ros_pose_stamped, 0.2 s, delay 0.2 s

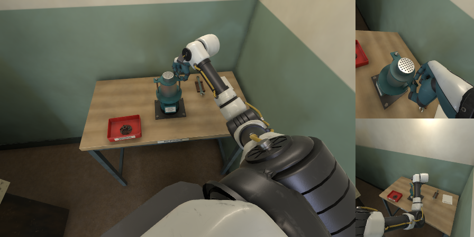R 541 -417 216, 0 10 -99, 100 4 0, 6, tips 18 32 106, 18 62 108, 6 43 74, -10 40 66, -21 39 60. Base. Head -36 54. Camera 54 -49 732, 47 -35 -81, -59 -81 0
pose: {position: {x: 0.5410, y: -0.4174, z: 0.2165}, orientation: {x: -0.692, y: -0.720, z: -0.037, w: 0.036}}
gripper: {position: 0.0059}
thumb: {thumb_x: 0.0180, thumb_y: 0.0317, thumb_z: 0.1063}
index: {index_x: 0.0181, index_y: 0.0619, index_z: 0.1080}
middle: {middle_x: 0.0061, middle_y: 0.0432, middle_z: 0.0743}
ring: {ring_x: -0.0100, ring_y: 0.0399, ring_z: 0.0656}
little: {little_x: -0.0214, little_y: 0.0390, little_z: 0.0599}
base: {forward: 0.0000, left: 0.0000, turn_left: 0.000}
head: {pan: -0.630, tilt: 0.934}

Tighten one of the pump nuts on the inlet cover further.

pose: {position: {x: 0.5413, y: -0.4173, z: 0.2163}, orientation: {x: -0.708, y: -0.704, z: -0.038, w: 0.036}}
gripper: {position: 0.0001}
thumb: {thumb_x: 0.0178, thumb_y: 0.0352, thumb_z: 0.1049}
index: {index_x: 0.0185, index_y: 0.0548, index_z: 0.1063}
middle: {middle_x: 0.0060, middle_y: 0.0436, middle_z: 0.0742}
ring: {ring_x: -0.0101, ring_y: 0.0402, ring_z: 0.0653}
little: {little_x: -0.0210, little_y: 0.0384, little_z: 0.0594}
base: {forward: -0.0001, left: -0.0003, turn_left: -0.001}
